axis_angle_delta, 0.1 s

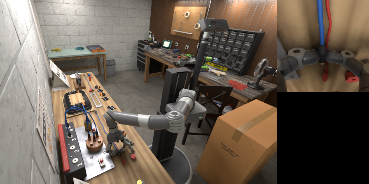R 148 -582 5, 28 9 -96, -6 100 7, 9, tips 0 -18 156, 30 117 164, 0 14 160, -30 95 176. Base. Camera 789 -747 867, -79 36 -49, 38 92 5

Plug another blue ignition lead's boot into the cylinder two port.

position: 0.1 -0.1 -0.2; rotation: -0.90 -0.44 -0.04 0.9; gripper: 0.0; thumb: 0.0 1.6 -0.9; index: 0.0 -0.7 0.5; middle: 0.0 -2.8 -2.0; ring: 0.0 -0.1 0.0
base: 0.0 0.0 0.0
